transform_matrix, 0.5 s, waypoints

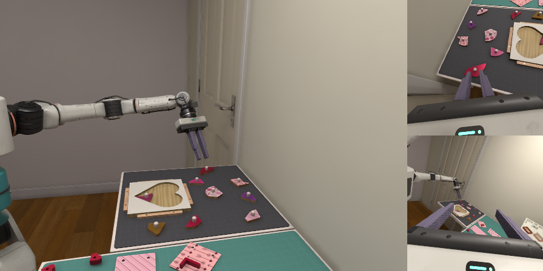R 403 -157 320, 30 95 -7, 92 -27 27, 128. L 492 653 56, 54 -26 -80, -43 -90 0, 24. Base. Camera 974 -218 435, -46 84 -28, 87 49 3
right matrix: -0.241 0.923 0.300 0.403 0.146 -0.271 0.951 -0.157 0.959 0.274 -0.070 0.320; gripper: 0.128
left matrix: 0.723 -0.426 0.543 0.492 -0.338 -0.905 -0.260 0.653 0.602 0.004 -0.798 0.056; gripper: 0.024
base: 0.000 0.000 0.000

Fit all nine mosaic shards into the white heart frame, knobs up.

right matrix: -0.241 0.923 0.300 0.403 0.146 -0.271 0.951 -0.157 0.959 0.273 -0.070 0.319
left matrix: 0.724 -0.427 0.542 0.520 -0.338 -0.904 -0.260 0.638 0.601 0.005 -0.799 0.029
